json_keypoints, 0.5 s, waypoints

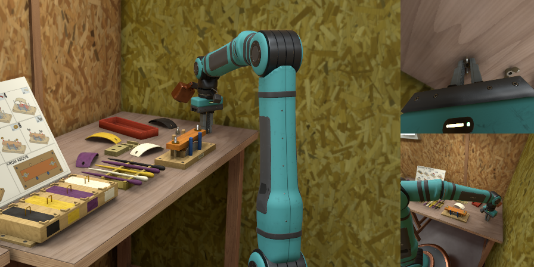R 344 -567 13, 0 0 -100, 71 70 0, 14. Camera 78 1524 590, 13 -95 -27, -99 -14 3
{"arm": {"points": [344.5, -566.6, 133.0, 331.9, -579.0, 13.1, 356.3, -554.9, 12.9]}}

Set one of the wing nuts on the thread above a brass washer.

{"arm": {"points": [344.9, -560.4, 191.2, 337.4, -567.8, 71.3, 351.6, -553.7, 71.2]}}
